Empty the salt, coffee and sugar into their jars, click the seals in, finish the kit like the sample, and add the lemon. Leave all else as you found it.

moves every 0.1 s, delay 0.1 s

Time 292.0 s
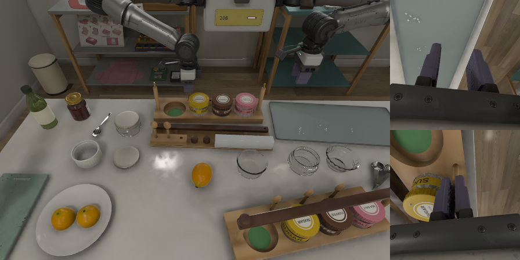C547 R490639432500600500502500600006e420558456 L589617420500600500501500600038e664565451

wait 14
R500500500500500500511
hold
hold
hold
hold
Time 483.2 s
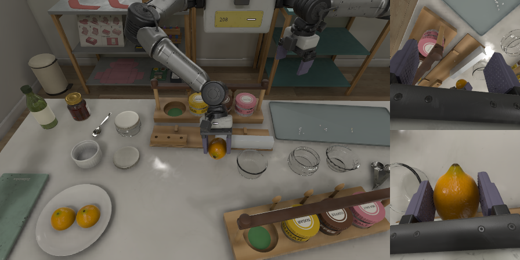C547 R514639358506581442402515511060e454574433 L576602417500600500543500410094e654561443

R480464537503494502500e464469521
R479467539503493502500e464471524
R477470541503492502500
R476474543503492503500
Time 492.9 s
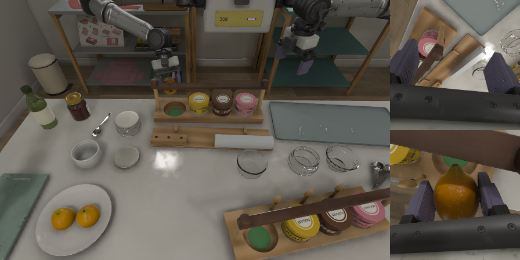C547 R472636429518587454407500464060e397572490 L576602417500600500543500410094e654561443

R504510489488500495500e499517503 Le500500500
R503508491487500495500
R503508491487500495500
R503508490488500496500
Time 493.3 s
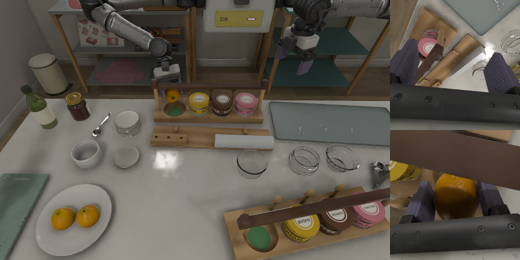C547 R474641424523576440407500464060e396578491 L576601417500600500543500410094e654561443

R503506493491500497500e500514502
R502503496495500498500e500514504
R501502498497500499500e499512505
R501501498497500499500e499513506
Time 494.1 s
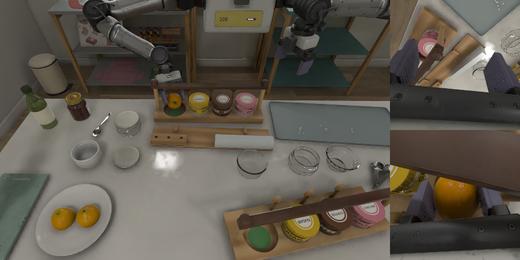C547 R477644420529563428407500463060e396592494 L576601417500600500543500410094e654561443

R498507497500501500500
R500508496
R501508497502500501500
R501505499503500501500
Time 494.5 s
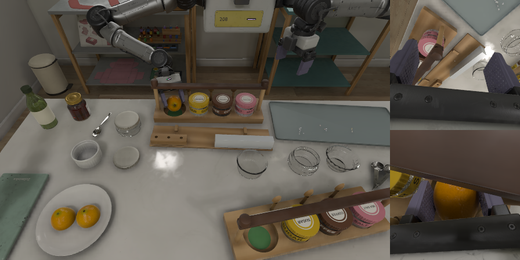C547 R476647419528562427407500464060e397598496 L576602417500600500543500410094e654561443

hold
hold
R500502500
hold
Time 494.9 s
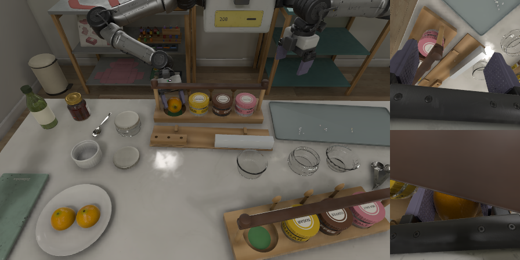C547 R476648418528564429407500464060e397598495 L576602417500600500543500410094e654561443

hold
hold
hold
R500500500
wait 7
R500500500500500500510
R500500500500500500509
hold
hold
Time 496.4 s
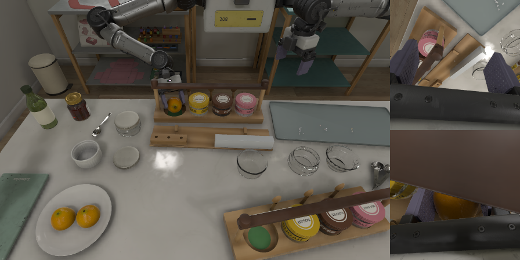C547 R476648418528564429407500464060e397598495 L576602417500600500543500410094e654561443

hold
hold
hold
R500499501499500500500
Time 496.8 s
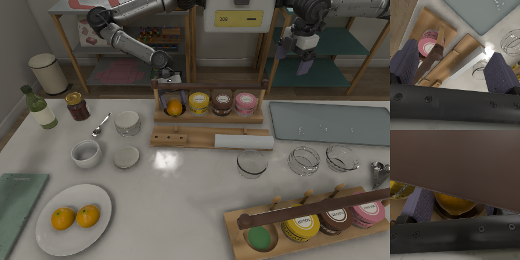C547 R476648418528564429407500464069e397598495 L576602417500600500543500410094e654561443

R500497502498500499500
R498493505500500500500
R497488508503500501500
R495485510509500503500
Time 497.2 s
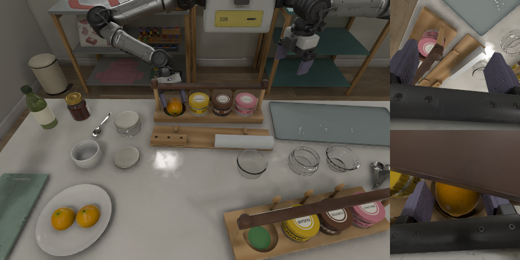C547 R476646419528564428407500464069e397597496 L576602417500600500543500410094e654561443

R494485513514500505500
R494485515517500507500
R494485516518500507500
R493481518518500506500
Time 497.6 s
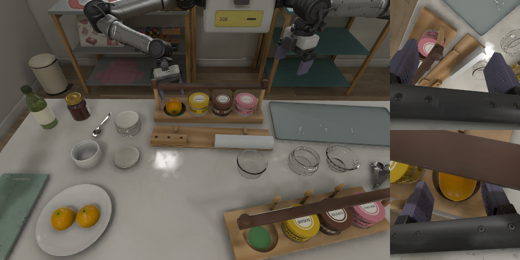C547 R474640425523577441407500464069e396592497 L576602417500600500543500410094e654561443

R492476520518501506500
R489470517518503506500
R488466513518504506500
R487463508519506506500
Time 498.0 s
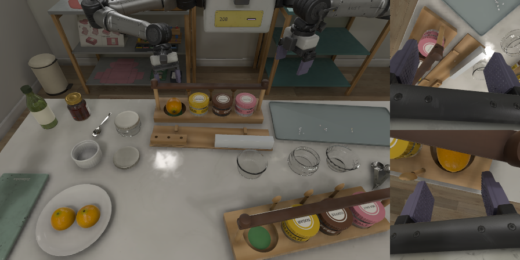C547 R470629433514592463406501466069e395586495 L576602417500600500543500410094e654561443

R486464505519507506525
R489471503515505505500
R492480501510503503500
R496490500505502502500
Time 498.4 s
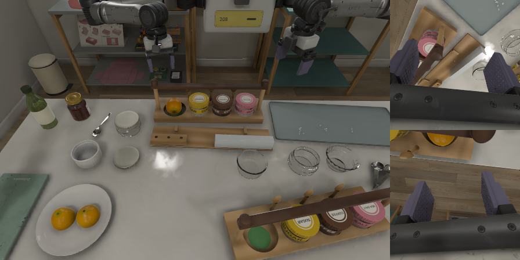C547 R465615436504599487404501473069e397583489 L576602417500600500543500410094e654561443

R499496500
hold
hold
hold
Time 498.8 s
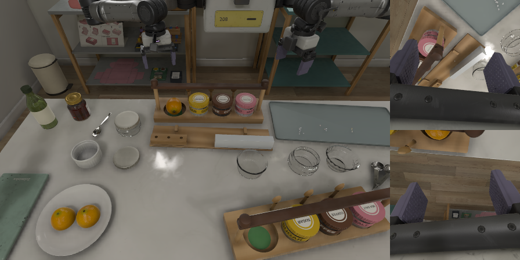C547 R464612436502600491403500475093e398582487 L576602417500600500543500410094e654561443

hold
hold
hold
hold
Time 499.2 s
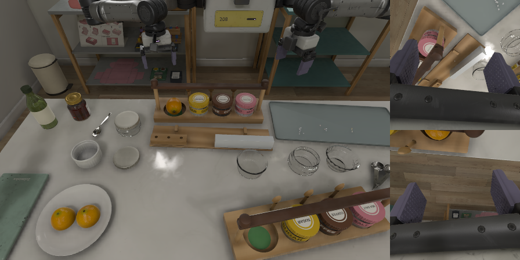C547 R464612436502600491403500475094e398582487 L576602417500600500543500410094e654561443

hold
hold
hold
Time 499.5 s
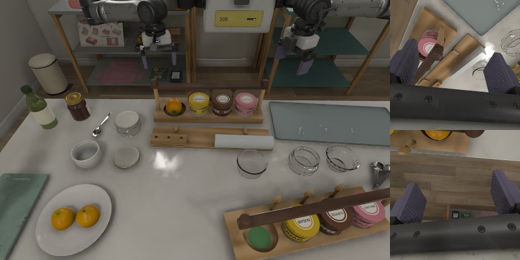C547 R464612436502600491403500475094e398582487 L576602417500600500543500410094e654561443

hold
hold
hold
hold
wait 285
done
